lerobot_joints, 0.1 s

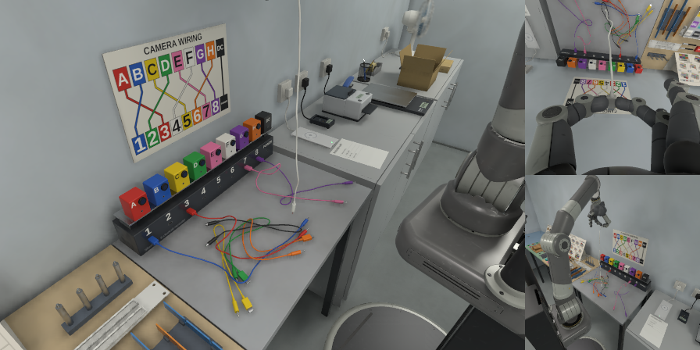R joints 89 -4 115 60 -36 117 -118, 478 252 1507, 34 17 -92, -30 95 7, 9, tips 0 -18 159, 30 95 177, 0 14 161, -30 95 176. Torso joints 773. Base. Camera 1 725 1558, 59 -54 -60, -67 -75 1
{"j1.pos": 88.9, "j2.pos": -4.1, "j3.pos": 115.1, "j4.pos": 60.1, "j5.pos": -35.6, "j6.pos": 117.3, "j7.pos": -118.4, "grip.pos": 6, "thumb_x.pos": 0.0, "thumb_y.pos": -18.2, "thumb_z.pos": 158.8, "index_x.pos": 30.3, "index_y.pos": 94.9, "index_z.pos": 176.5, "middle_x.pos": 0.0, "middle_y.pos": 13.8, "middle_z.pos": 160.7, "ring_x.pos": -30.3, "ring_y.pos": 95.0, "ring_z.pos": 175.7, "t1.pos": 772.8, "forward.pos": 0.0, "left.pos": 0.0, "turn_left.pos": 0.0}

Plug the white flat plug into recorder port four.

{"j1.pos": 89.0, "j2.pos": -4.2, "j3.pos": 115.0, "j4.pos": 60.1, "j5.pos": -35.6, "j6.pos": 117.4, "j7.pos": -118.4, "grip.pos": 0, "thumb_x.pos": 0.0, "thumb_y.pos": -0.1, "thumb_z.pos": 146.9, "index_x.pos": 30.3, "index_y.pos": 95.1, "index_z.pos": 176.3, "middle_x.pos": 0.0, "middle_y.pos": -13.8, "middle_z.pos": 142.2, "ring_x.pos": -30.3, "ring_y.pos": 95.3, "ring_z.pos": 175.5, "t1.pos": 772.8, "forward.pos": 0.0, "left.pos": 0.0, "turn_left.pos": 0.0}
